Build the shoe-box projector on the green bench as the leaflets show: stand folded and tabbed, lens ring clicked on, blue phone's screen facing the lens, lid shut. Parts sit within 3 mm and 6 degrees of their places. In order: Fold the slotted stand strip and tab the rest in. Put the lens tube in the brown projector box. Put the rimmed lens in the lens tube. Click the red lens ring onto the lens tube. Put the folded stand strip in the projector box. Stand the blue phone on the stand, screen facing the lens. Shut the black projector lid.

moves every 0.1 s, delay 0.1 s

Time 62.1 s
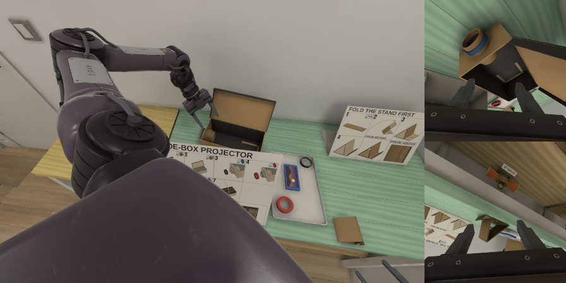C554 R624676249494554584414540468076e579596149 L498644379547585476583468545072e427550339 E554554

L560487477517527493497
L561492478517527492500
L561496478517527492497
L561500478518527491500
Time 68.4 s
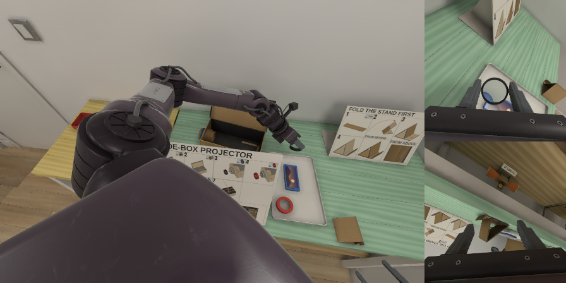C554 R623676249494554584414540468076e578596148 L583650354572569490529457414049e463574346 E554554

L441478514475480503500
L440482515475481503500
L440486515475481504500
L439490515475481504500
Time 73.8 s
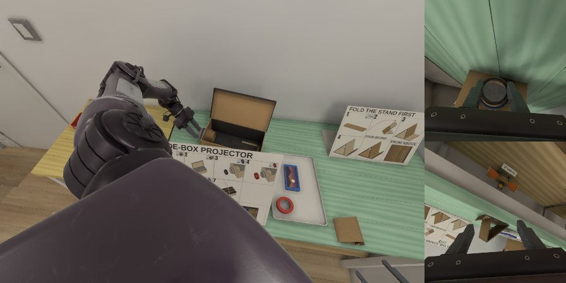C554 R623676249494554584414540468076e579596148 L481674384562571465532518593042e442570342 E554554

L499499499
L499499499
hold
hold
L490491501505506499500
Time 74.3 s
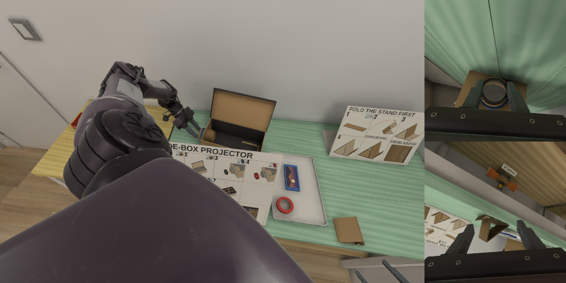C554 R623676249494554584414540468076e579596148 L481674384562570465533518593042e442571342 E554554

L483482503510512499533
L488472501514518498500
L497465496516523497500
L506460492517526496500
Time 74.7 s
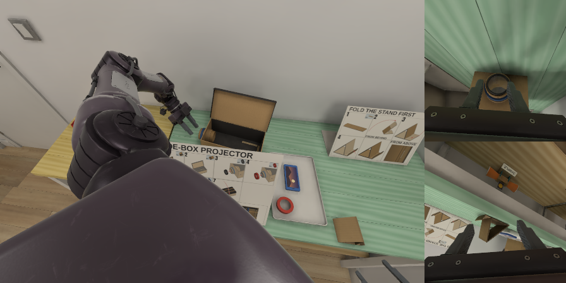C554 R624675249494554584414540468076e579596148 L476667385557574465548504587042e439563343 E554554

L515457489518529495500
L523457487518531494500
L528459486517533494500
L533462486516534493500
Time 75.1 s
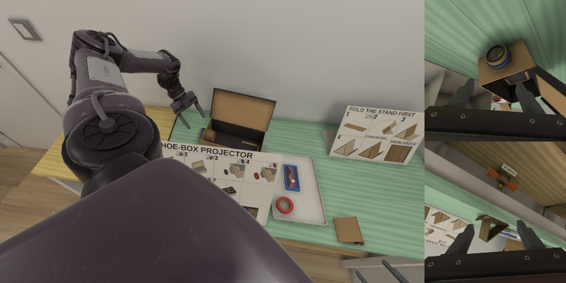C554 R623676249494554584414540468076e579596148 L482649382548580464579479557075e432552342 E554554

L537466485514534492500
L539472484513534491500
L540477483513534490500
L541483482512534489500
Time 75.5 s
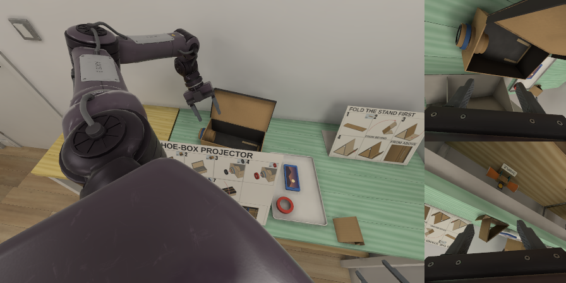C554 R623676249494554584414540468076e579596148 L497635376538584461592460504075e434549343 E554554

L541488481510534489500
L542493479509534487500
L542498478509534486500
L541502476508533485500
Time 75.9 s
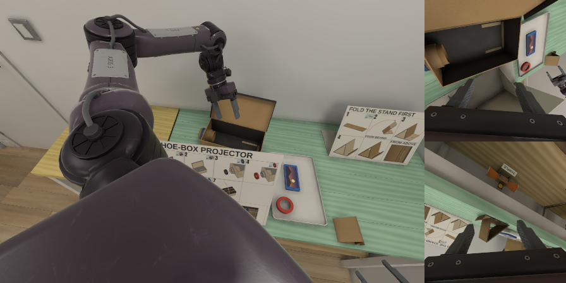C554 R623676249494554584414540468076e579596148 L516629368531585456571449451075e444548347 E554554

L541506473508533484500
L539511470507532484500
L538515468506532483500
L537518466506532481500
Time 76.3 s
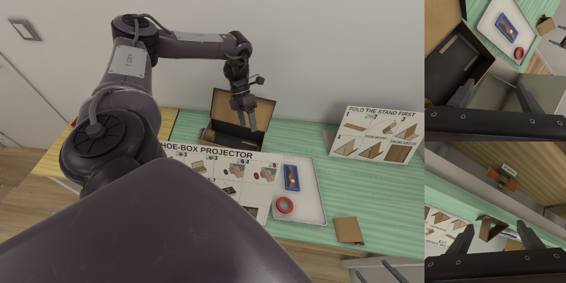C554 R623676249494554584414540468076e578596148 L532632358527584452530445422075e456548350 E554554

L536521463506531480500
L534524459505530479500
L531526455505530478500
L529528453505529477500
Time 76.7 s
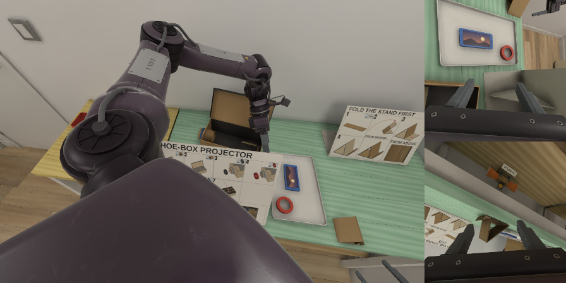C554 R623676249494554584414540468076e578596148 L551642340526580445467454418075e468552350 E554554

L526529451504528477500
L522530450504526477500
L519529451504525476500
L515526456503520479500
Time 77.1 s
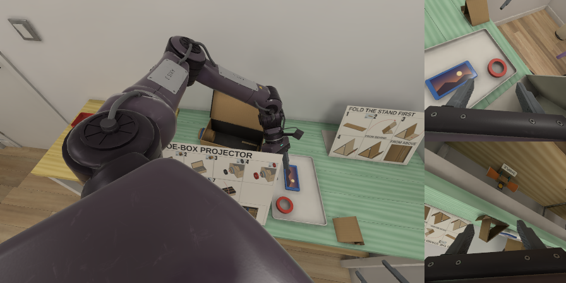C554 R623676249494554584414540468076e578596148 L562656318527574438422479441075e479560349 E554554

L509522465502512486500
L504515478501506493500
L501506492
hold
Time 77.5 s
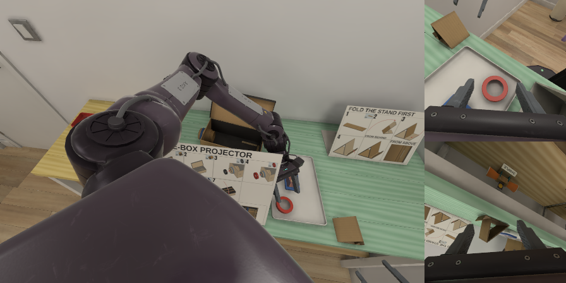C554 R623676249494554584414540468076e578596148 L567665302529570434408500460075e486567346 E554554

hold
L499499500
hold
hold
L498500501
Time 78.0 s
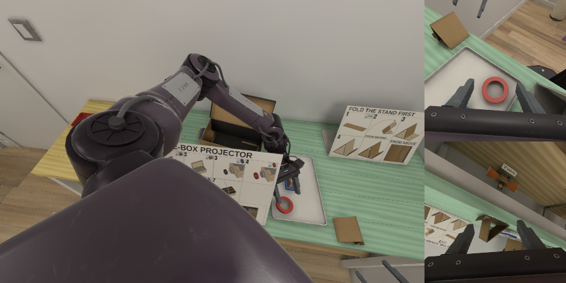C554 R623676249494554584414540468076e578596148 L568666302529570434409500460075e486568346 E554554

hold
hold
hold
L500509496
L501520492
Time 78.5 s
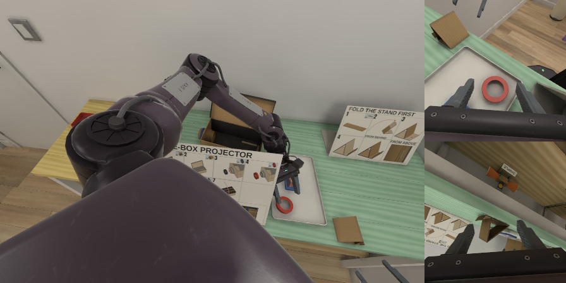C554 R623676249494554584414540468076e578596148 L568666302529570434409500460075e486568346 E554554

L501524491
L501523493500500499500
L499518496
L498512499
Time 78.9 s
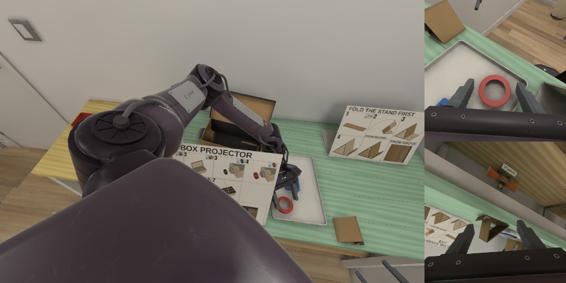C554 R623676249494554584414540468076e578596148 L568676299529569434408500460075e490574342 E554554

L499505500
hold
hold
L499499499500500500460
L499499500500500500460
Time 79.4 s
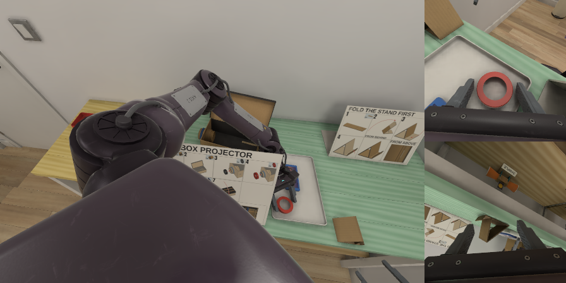C554 R623676249494554584414540468076e578596148 L568679298529569434408500460075e491576341 E554554

L499499500500500500460
hold
hold
L499500500500500500460
L499500500500500500490
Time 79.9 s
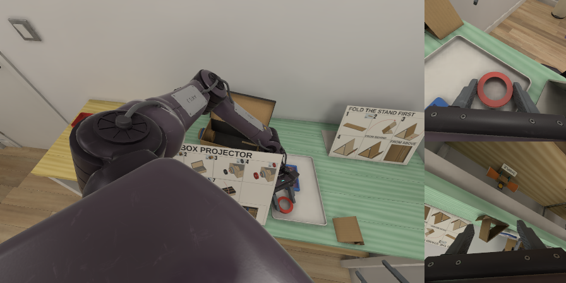C554 R623676249494554584414540468076e578596148 L568679298529569434408500460062e491576341 E554554

L499500499500500500490
L499499499500500500490
hold
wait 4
R508483495500501502500 L499488501499498502500
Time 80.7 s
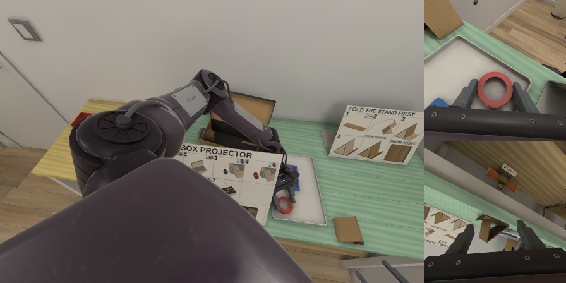C554 R623676249494554584414540468076e578596148 L568679298529569434408500460062e491576341 E554554

R518465491500503504500 L501475503496496505500
R525453487499504505500 L508464512492491511500
R527449486499504507500 L514458520489486518500
R529446486500505508500 L519453527488482523500
